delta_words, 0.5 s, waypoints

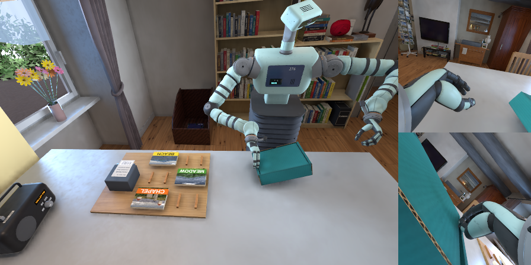R 221 676 662, -5 82 -56, -10 -57 -82, 0, tips 21 46 95, 18 59 106, 4 57 106. L 671 564 668, -78 57 -24, -29 1 96, 18, tips 13 -24 104, 17 -54 105, 4 -54 105. Base. Camera 1494, -4 57 82, 100 8 0

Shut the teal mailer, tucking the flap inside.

R left 128 down 32 away 4 tipnear 1 cw 1 tipleft 1 open 31t489470510i500497500m500500500 L left 2 up 2 away 3 ccw 1 open 1t500500500i500500500m500500500 B500500499
